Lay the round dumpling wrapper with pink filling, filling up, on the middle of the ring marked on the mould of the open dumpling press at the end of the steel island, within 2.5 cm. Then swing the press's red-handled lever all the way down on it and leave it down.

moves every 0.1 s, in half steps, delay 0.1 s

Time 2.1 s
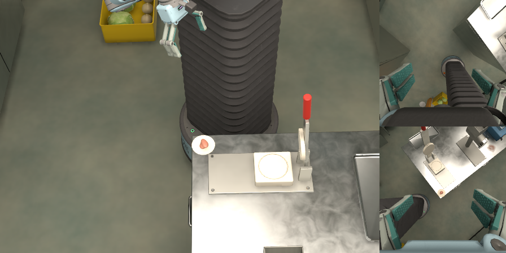C556 R482812528531590471437497422120e428802570 L649836598500600500429500430120e609797638

hold
R502502497
R514514485
R531536465
R548564443499500497500
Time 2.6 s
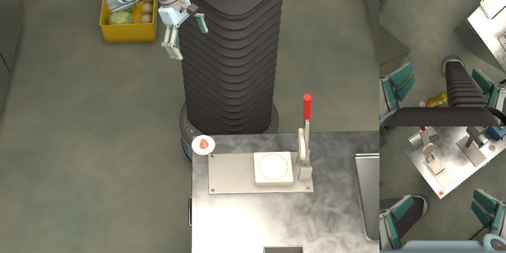C556 R484815526531591471438497422120e429801569 L649836598500600500429500430120e609797639

R560594427499502497500e529548457
R569624420498502496500e530554460
R568654425e528570466 L500500500
R556674441e525586475
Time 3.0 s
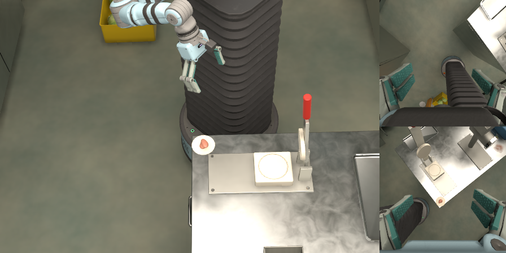C556 R497838511532590472437498422120e434810561 L649836597500600500429500430120e609797639

R542690460
R524688484494502499500
R507682507
R491664525496500500500
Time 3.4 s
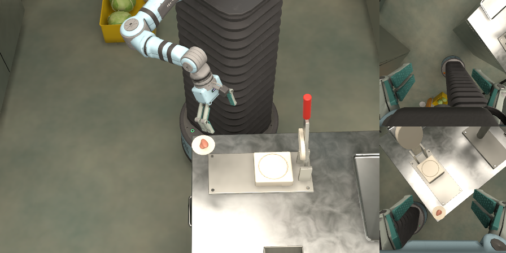C556 R504879504533590471437498422120e439831558 L649836597500600500429500430120e609797639

R482632533496498500500
R480596532
R484560525
R492526514499500502500
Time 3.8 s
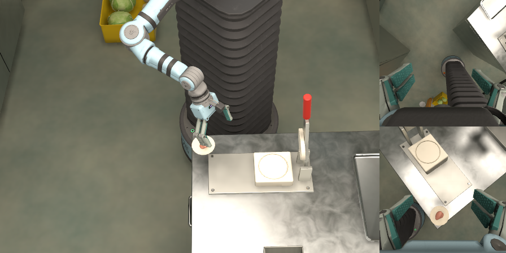C556 R501905510534589469438497422120e436842565 L649836598500600500429500430120e609797639

R498506503
hold
hold
R496502507502502504500
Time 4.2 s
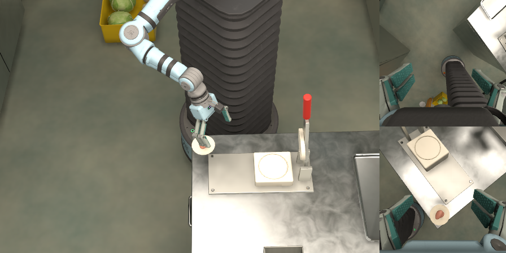C556 R500907511533589469438496422120e435843566 L649836598500600500429500430120e609797639

R492504514505502508500
R482510524508502514500
R474516533511504521500
R464528543511506524500
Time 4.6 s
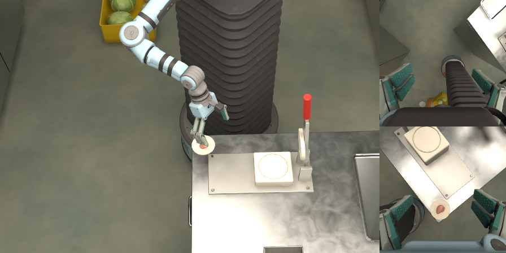C556 R497908515526592472437494422120e435843566 L649836598500600500429500430120e609797639

R457542546511506521484
R455558542505502510500
R457566535500498500500
R474558519493496489500
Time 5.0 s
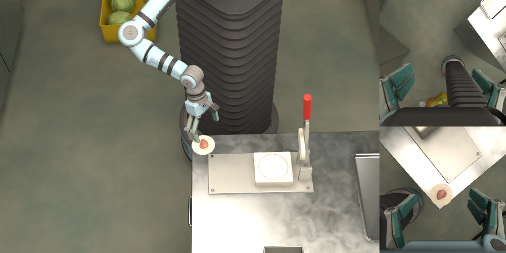C556 R489919523515596476436491424104e433845569 L649836598500600500429500430120e609797638

R490550508488496481500
R501540498487498480500
R506530494487498483500
R506520494491500487500
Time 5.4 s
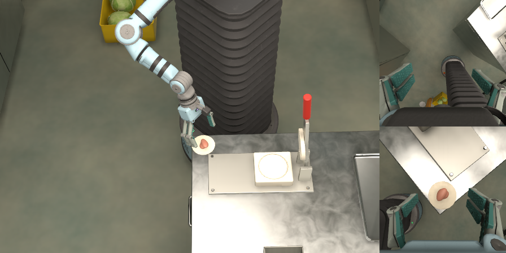C556 R487929524528591469437493423104e430848575 L649836598500600500429500430120e609798638

R505514496494500491500
R504508498
hold
hold
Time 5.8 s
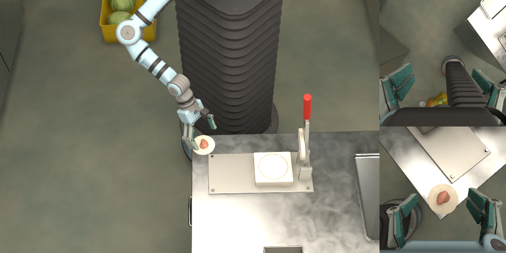C556 R488932524533588465437493423104e430852579 L649836598500600500429500430120e609798638

R500500500500500500492
R501504498
R502508497
R502510497
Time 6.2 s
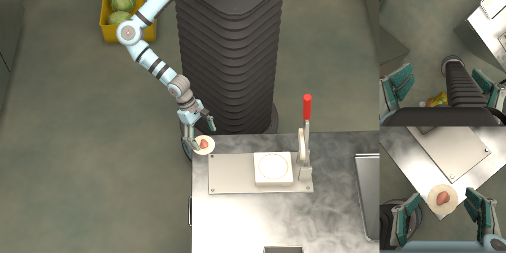C556 R488933523533588465437493423096e430853579 L649836598500600500429500430120e609798638

R504510498
R503508499
R503508499
R502510497
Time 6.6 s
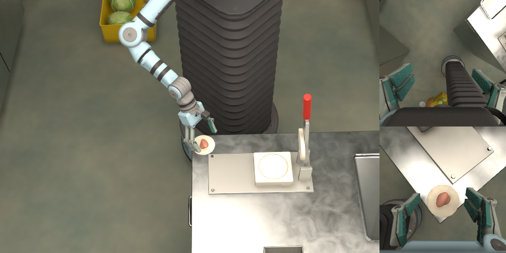C556 R488935523533588466437493423096e432857581 L649836598500600500429500430120e609798638

R502510497
R501510498
R502510497
R502510497
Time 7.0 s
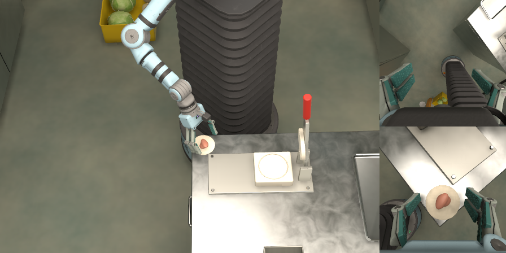C556 R489937522533588465437493423096e433860582 L649836598500600500429500430120e609798638

R504508498
R503508499
R501510498
R501510498
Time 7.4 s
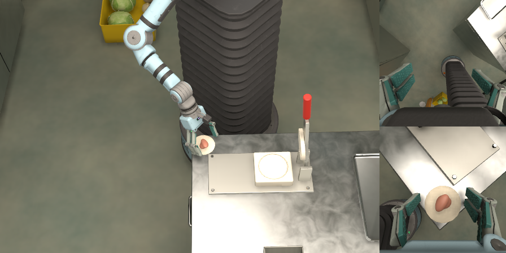C556 R489939522533588466437493423096e435862583 L649836598500600500429500430120e609798638

R500508500
R500500500
hold
hold
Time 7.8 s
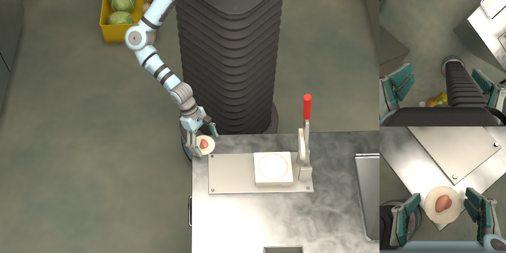C556 R490940522533588466437493423096e436864583 L649836598500600500429500430120e609798638

hold
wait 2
R500500500500500500487
R500498500
R500496500500500500476
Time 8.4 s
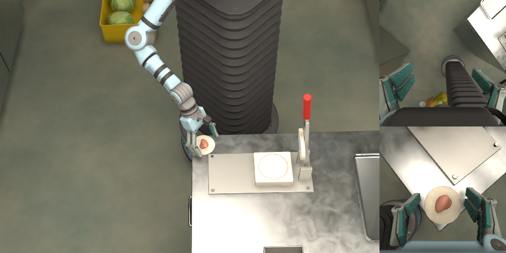C556 R490940522533588466437494423094e436864583 L649836598500600500429500430120e609798638

R498498499
hold
hold
R502502501
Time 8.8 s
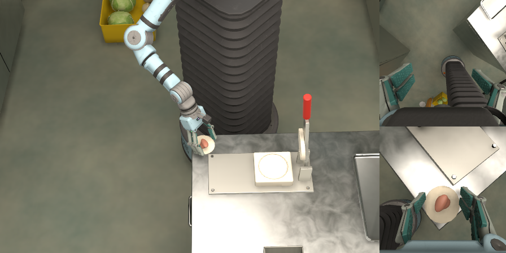C556 R489939522532588465437493423076e435863583 L649836598500600500429500430120e609798638

R502498501
R500490500
R501480498
R500472500
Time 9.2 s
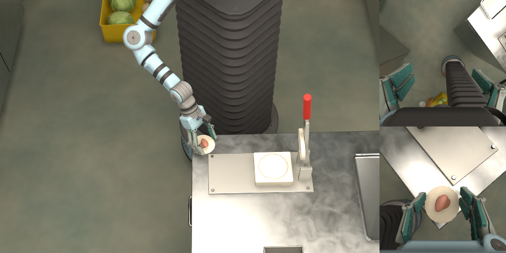C556 R489938521533588465437493423075e435862582 L649836598500600500429500430120e609798638

R500468500
R500472500
R502484501500500500500
hold
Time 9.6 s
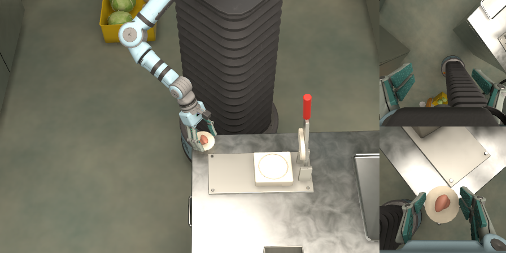C556 R489932521533588465437493423075e432855579 L649836598500600500429500430120e609798638

hold
R504488498
R510476495
R531468484500498500500
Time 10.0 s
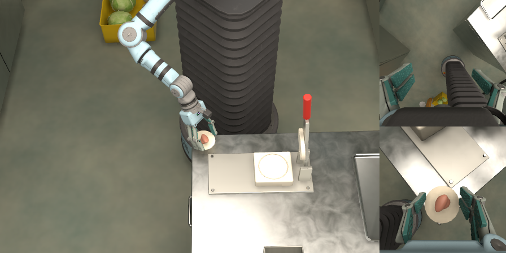C556 R490930521532588465436493423075e431854578 L649836598500600500429500430120e609798638

R554464470
R574468461498498499500
R584476456498496499500
R589482452
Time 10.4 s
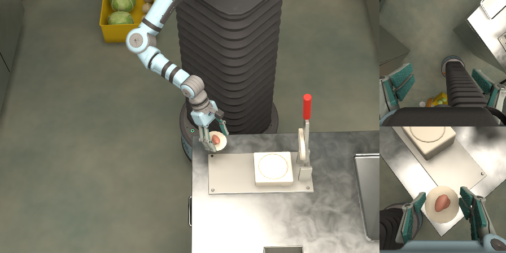C556 R502923514533588466438493422075e438860575 L649836598500600500429500430120e609798638

R591488453498498499500
R592492454498498499500
R591494453497496501500
R591498453
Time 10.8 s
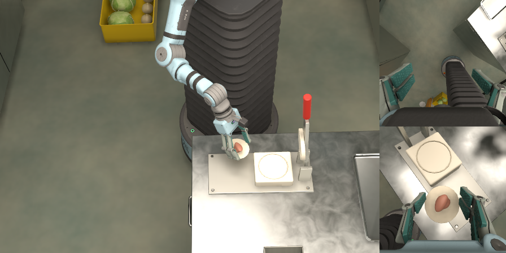C556 R522921504534588468440494420075e462873571 L649836598500600500429500430120e609798638

R587502455497498501500
R582506459
R574508461
R560510469496500500500
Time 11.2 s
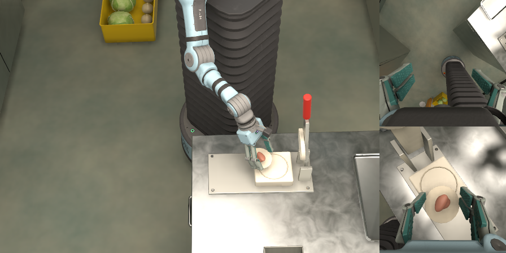C556 R540922494535588469442494419075e487872565 L649836598500600500429500430120e609798638

R544512478496498500500
R527512486
R515512491
R506512494497502501506
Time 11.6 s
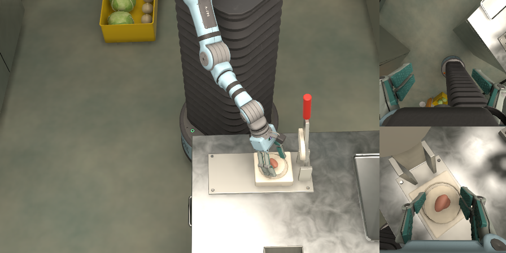C556 R549925490536588468443493418076e500865561 L649836598500600500429500430120e609798638

R501510498500500500500
R500508500500500500500
R500506500500500500519
hold
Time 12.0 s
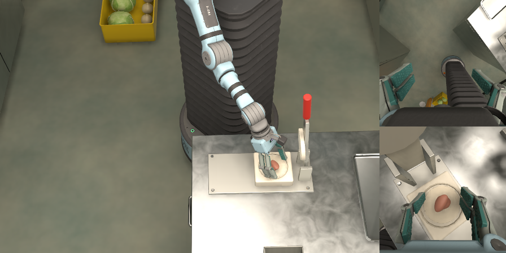C556 R550927489535588468443493418078e502863560 L649836598500600500429500430120e609798638

hold
hold
hold
hold
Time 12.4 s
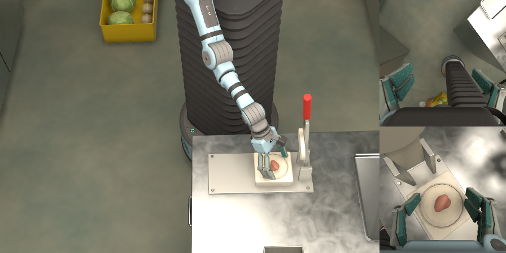C556 R550927489535588468443493418096e502863560 L649836598500600500429500430120e609798638

hold
R497490501
R494476501503502499500
R491454506505502496500
R488434511505502496500
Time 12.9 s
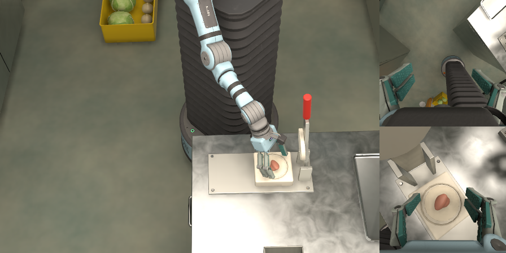C556 R549923490536588469442495419096e501864560 L649836598500600500429500430120e609798638

R484416518
R482404524502500501500
R487402532500502504500
R494402536497504505500
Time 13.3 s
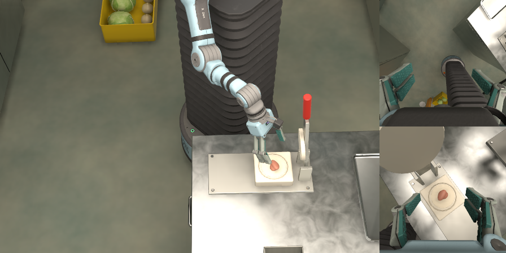C556 R545904494536588468441495420096e493867561 L649836598500600500429500430120e609798638

R501400536495506504500
R506400532494508501474
R513396525494510494500
R518394516494510487500
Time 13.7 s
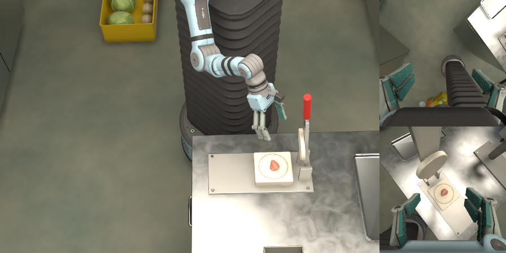C556 R546882502533586461436489424094e492867561 L649836598500600500429500430120e609798638

R519394514496506481500
R521392511497502479500
R529398492499502478500
R541406472503504480500
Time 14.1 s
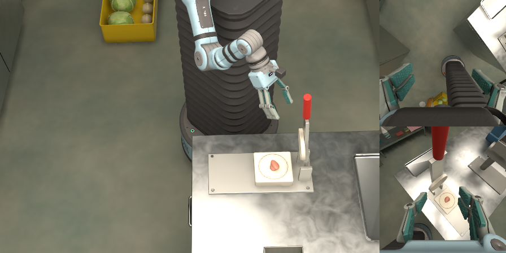C556 R550860504542579455431495427070e496861557 L649836598500600500429500430120e609798638

R553430457503504483500
R560450450501502484500
R556468452495498485500
R544482464490496486500
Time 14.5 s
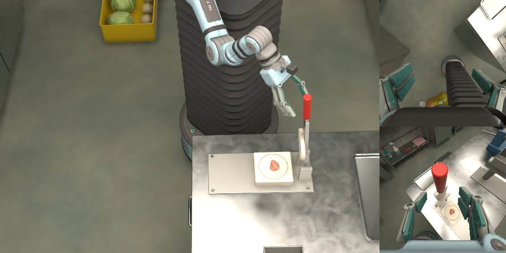C556 R561847495550575457430506428070e506849552 L649836598500600500429500430120e609798638

R529490476490498489500
R517494487493498493500
hold
R501498498497500498500
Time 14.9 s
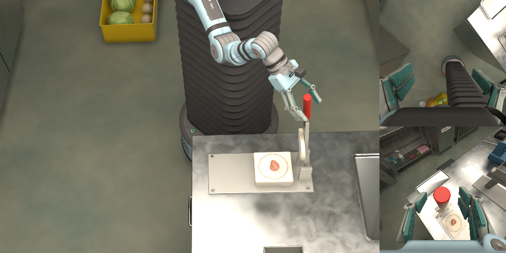C556 R567845490555570455433506426070e509846552 L649836598500600500429500430120e609798638

hold
hold
R500500500498500499470
R499500502500498500460
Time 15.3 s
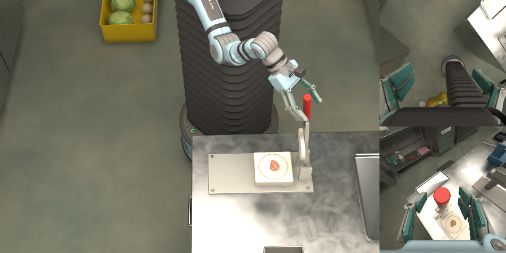C556 R567845490556569454433506426070e509846552 L649836598500600500429500430120e609798638

R498498503500498500460
R499498502500500500460
hold
R502500501500500500460
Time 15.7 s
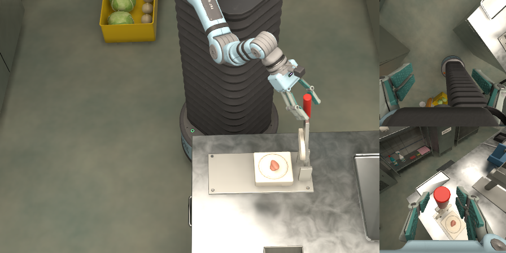C556 R567845490556569454433506426051e509846552 L649836598500600500429500430120e609798638

hold
hold
hold
R497500501501500498495
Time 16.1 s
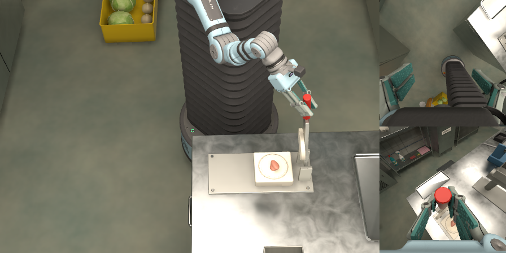C556 R567845490556569454433505426023e509846552 L649836598500600500429500430120e609798638

R494500501502504497500
R488500500501508494500
R476502501503516492500
R464504501505522489500
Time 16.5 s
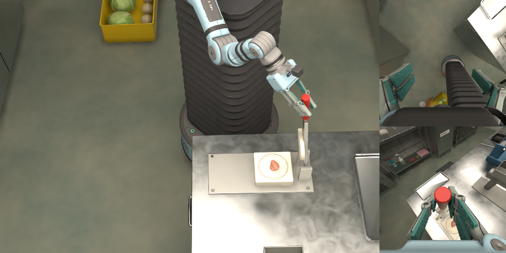C556 R566845490556567452431507428024e507848552 L649836598500600500429500430120e609798638

R455508500510528485500
R451510500511532483500
R448512500511534483500
R449514499511534483500
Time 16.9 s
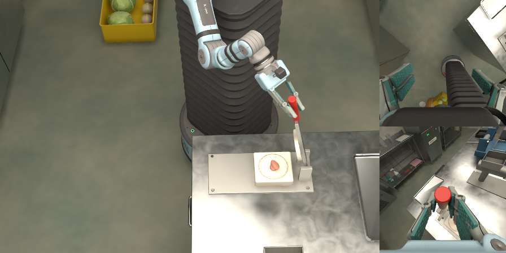C556 R556846490553563443419519445023e499854553 L649836598500600500429500430120e609798638

R449516499512534481500
R449518499513534482500
R449520499514532481500
R450520497514532481500
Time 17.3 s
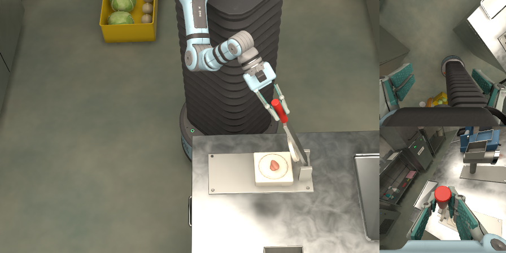C556 R545850490547560435412533467024e488859554 L649836598500600500429500430120e609798638

R452522498513532480500
R452524498513532480500
R451528500513532480500
R451530500514532481500
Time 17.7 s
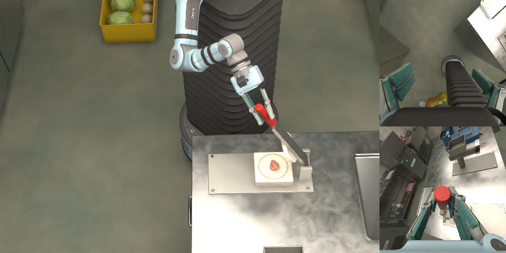C556 R535854490541559430413549491024e476860555 L649836598500600500429500430120e609798638

R452532498514532481500
R453534499514532481500
R453536499513532480500
R455538500514530481500
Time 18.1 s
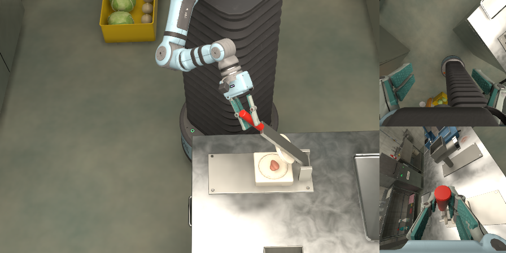C556 R524861490532560427422561515023e464860558 L649836598500600500429500430120e609798638

R455542500517530480500
R453544499517530480500
R453548499517530480500
R455552500517530480500
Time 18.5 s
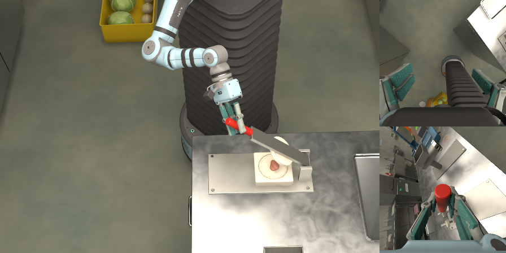C556 R515871490526563427438569537023e453857561 L649836598500600500429500430120e609798638

R456558498519530481500
R456562498519528481500
R458568500520528479500
R458576500521528478500
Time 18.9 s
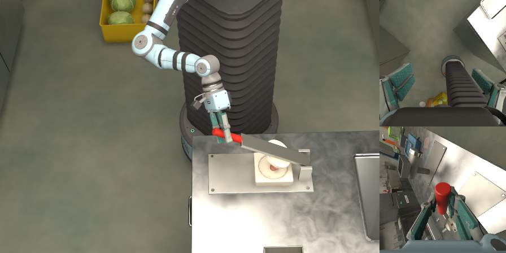C556 R505883490521569431458570557023e445853563 L649835598500600500429500430120e609798638

R461584499523526479500
R463592498523524479500
R471594498519522481500
R475590499513520482500
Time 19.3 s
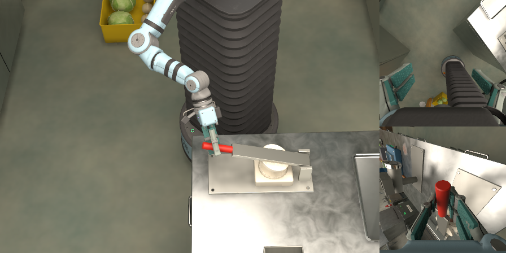C556 R497902491522575438481566573023e441854567 L649835598500600500429500430120e609798638

R482578498511516486500
R488564497508512491500
R493542496505508496500
R495526497502506497500
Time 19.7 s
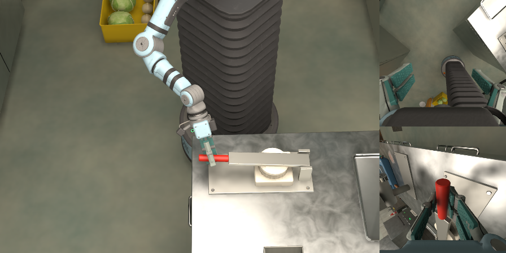C556 R494918491524577440495562578023e444862572 L649836598500600500429500430120e609798638

R498512496
R498504496
hold
hold
R498502496
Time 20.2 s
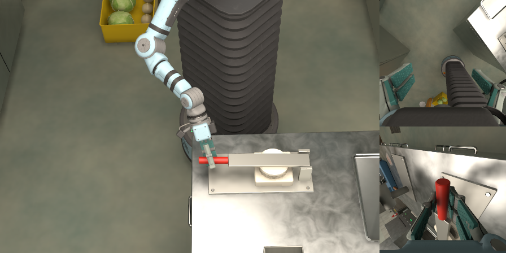C556 R494920491524577440497562578023e445864573 L649836598500600500429500430120e609798638

R498506496
R498510496500502500500
R498510496
R498510496500502500500
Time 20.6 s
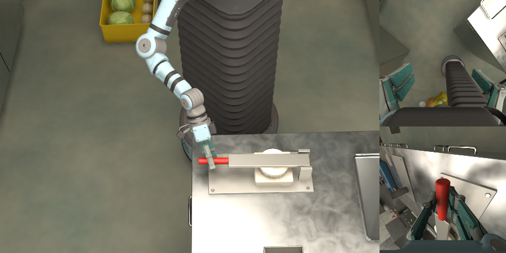C556 R494921491524576440498562579023e446865573 L649836598500600500429500430120e609798638

R498510496500502500500
R498508496
R498510496500504500500
R498512496
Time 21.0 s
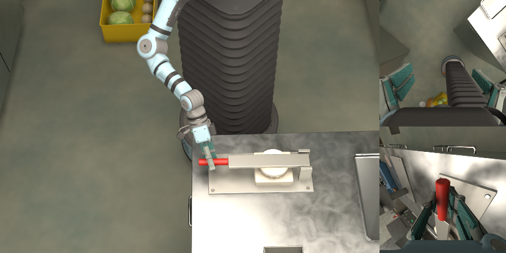C556 R494923491524576440500562578023e447866574 L649836598500600500429500430120e609798638

R498514496
R498516496500504500500
R498518496
R499504497500500500500
